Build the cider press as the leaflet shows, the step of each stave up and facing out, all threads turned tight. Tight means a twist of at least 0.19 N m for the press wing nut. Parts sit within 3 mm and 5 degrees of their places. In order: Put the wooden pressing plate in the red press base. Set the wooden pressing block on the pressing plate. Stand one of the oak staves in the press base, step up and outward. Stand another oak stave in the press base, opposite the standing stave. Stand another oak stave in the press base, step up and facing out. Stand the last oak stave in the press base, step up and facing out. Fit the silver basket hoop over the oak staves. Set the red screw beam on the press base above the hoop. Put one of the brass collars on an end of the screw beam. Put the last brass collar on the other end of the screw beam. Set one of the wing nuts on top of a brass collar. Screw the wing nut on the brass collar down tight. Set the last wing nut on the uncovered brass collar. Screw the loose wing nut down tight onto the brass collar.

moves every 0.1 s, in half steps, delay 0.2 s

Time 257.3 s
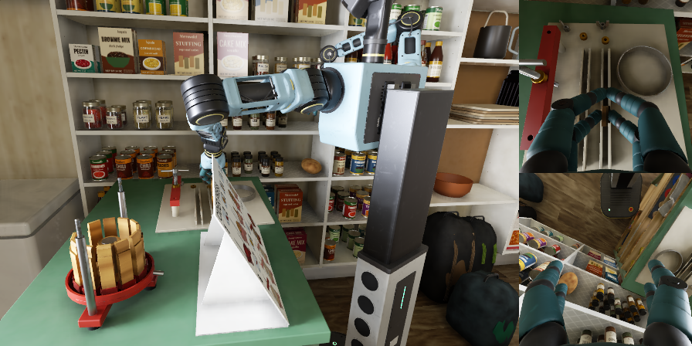C518 R565536577500600500420500440112t519434631i519566631m481566631r481434631e637456567 L457593521488583555598500522000t519508630i519494629m481489631r481510631e471515421

L474392462501442502500t500489495i500516492m500520490r500480490
L456412438501434502500t500484491i500523486m500527484r500473484
L436436417500430500500t500488494i500517490m500524487r500476487e533480453
L423458405502426499500t500495498i500508496m500515493r500485493e536488454
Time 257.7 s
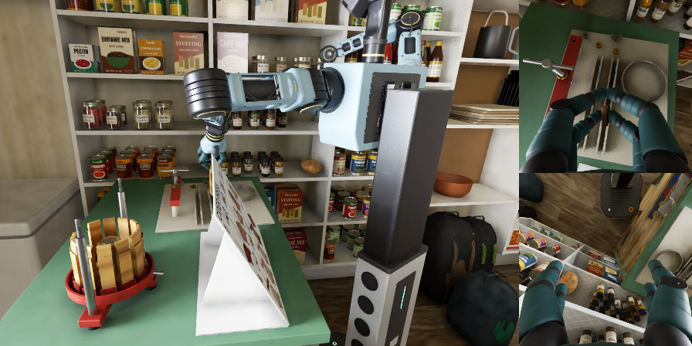C518 R565536577500600500420500440112t519434631i519566631m481566631r481434631e637456567 L455577518477583551591500542000t519507629i519495628m481490630r481510630e474511417

L415470396502424499500t500502501i500498501m500505498r500495498
L412476393500424500500t500504501i500495502m500502499r500498499
L412478393500424500500
L412478393500424500500t500499499i500502499m500507497r500493497
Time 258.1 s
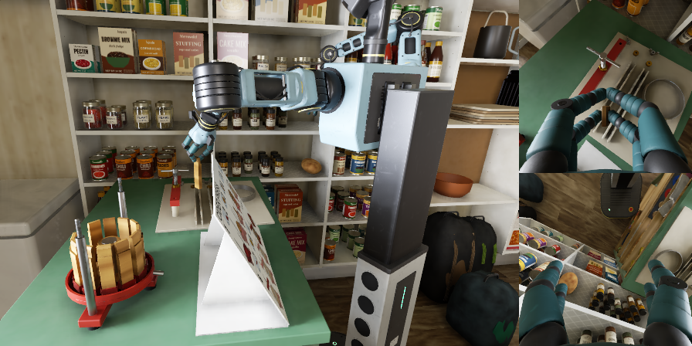C518 R565536577500600500420500440112t519434631i519566631m481566631r481434631e637456567 L443568504459583538566499575000t519507629i519495628m481489630r481510630e480508409

L412480393500424500500t500490495i500515492m500519491r500481490
L411480391498424501500t500482490i500526483m500530481r500470481
L411480391499424503500t500482490i500525482m500532479r500468478
L411478391499422503500t500489494i500516489m500524486r500476486
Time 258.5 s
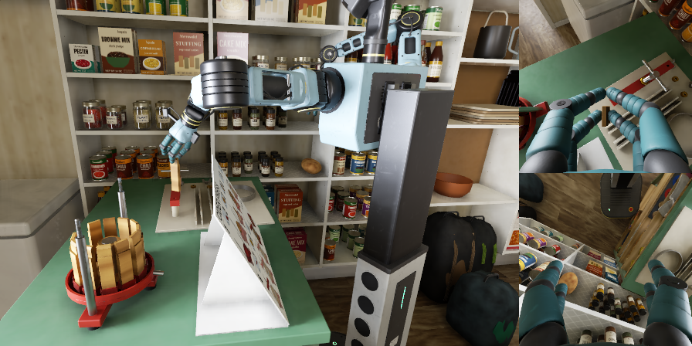C518 R565536577500600500420500440112t519434631i519566631m481566631r481434631e637456567 L428565485447583518529498596000t519507628i519495628m481489630r481510630e484506405

L413478390499422503500t500496499i500507496m500515493r500484493e485510513
L419478388498424501500t500503501i500498501m500506498r500494498e482512517
L427478383498424501500t500506502i500494502m500502499r500498499
L437478376498424501500m500502499
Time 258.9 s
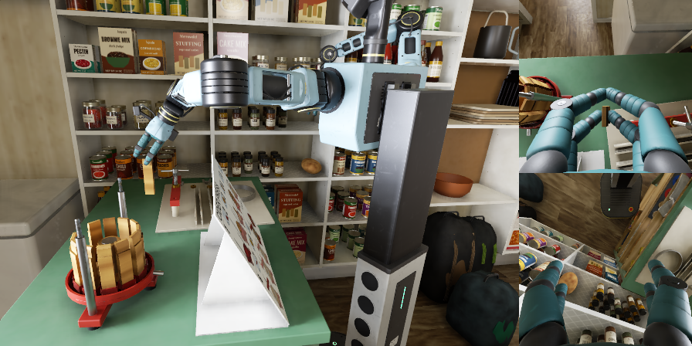C518 R565536577500600500420500440112t519434631i519566631m481566631r481434631e637456567 L412561467444583494485497599000t519506628i519495627m481490630r481509630e483506406

L453478370498424501500t500498499i500503499m500509496r500491496
L466478366499424503500t500485493i500520489m500524487r500475486
L480478361499424503500t499476486i500532476m500536474r500464474
L492478358498424501500t500481488i500527479m500535475
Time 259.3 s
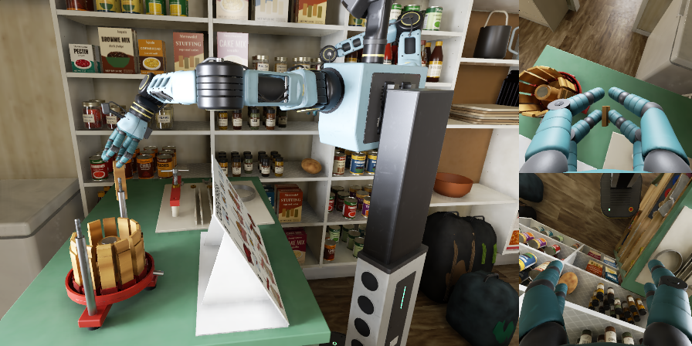C518 R565536577500600500420500440112t519434631i519566631m481566631r481434631e637456567 L401558446452583471445497583003t519511629i519491629m481489630r481510630e481507408

L502480358498424501500t500488493i500519487m500528483r500472482
L507482365498428501500t500494497i500510494m500520490r500480490
L509484378498434501500t500501500i500501499m500511495r500489495
L507494403498446501500t500506503i500492503m500502500r500498500
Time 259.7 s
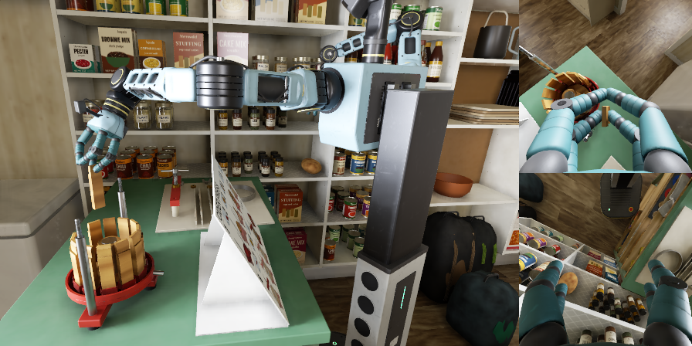C518 R565536577500600500420500440112t519434631i519566631m481566631r481434631e637456567 L398554423468583453415497552000t519506627i519496626m481490630r481509630e481506408

L505508436497460499500r500498499
L505514465497474499500m500503499
L504510485t500491495i500513493m500519490r500482490
L504504495t500479488i500529481m500533479r500468479
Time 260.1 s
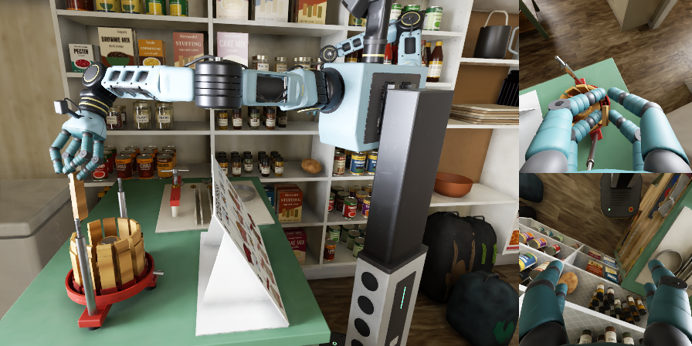C518 R565536576500600500420500440112t519434631i519566631m481566631r481434631e637456567 L399553405485583446402497522004t519511630i519491628m481488631r481510631e480507409

Lt500476484i500533474m500538471r500462471
Lt500482489i500525481m500535475r500465475
Lt500489494i500517489m500527483r500472483
Lt500495498i500509495m500520490r500480490
